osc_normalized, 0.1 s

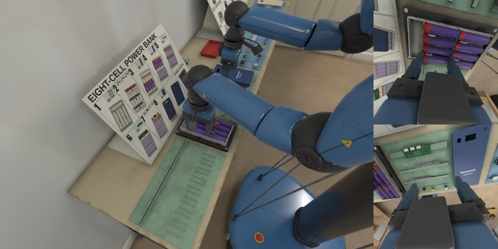R 421 -217 104, 0 0 -100, 0 -100 0, 94. L 448 31 45, 4 0 -100, -100 1 -4, 64. Base. Camera 270 422 626, 30 -53 -79, -91 -42 -7

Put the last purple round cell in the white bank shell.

[0.000, 0.000, 0.000, 0.000, 0.000, 0.000, -1.00, 0.000, -0.002, -0.004, 0.000, 0.013, 0.000, -0.15, 0.000, 0.000, 0.000]
